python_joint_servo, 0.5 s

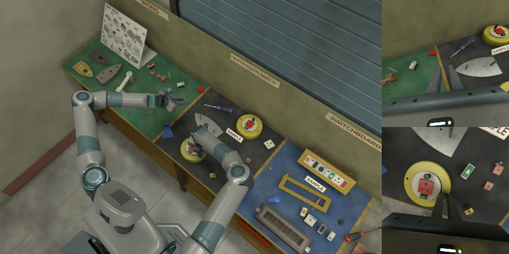R joints 88 -7 -112 75 -87 68 66, 568 156 55, -1 1 -100, 28 -96 -1, 12. L joints 82 68 -103 103 -135 35 53, 718 442 132, 70 -9 -71, -12 -99 0, 24. Torso joints 772. Camera 105 -362 1657, 30 38 -88, 71 -70 -6
right.servo_j([1.527, -0.126, -1.951, 1.312, -1.512, 1.190, 1.156])
right.gripper.move(0.012)
left.servo_j([1.426, 1.184, -1.790, 1.790, -2.348, 0.618, 0.922])
left.gripper.move(0.024)
torso.move(0.772)

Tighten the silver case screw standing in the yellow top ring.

right.servo_j([1.517, -0.113, -1.936, 1.305, -1.525, 1.200, -0.049])
left.servo_j([1.425, 1.184, -1.790, 1.789, -2.348, 0.618, 0.922])
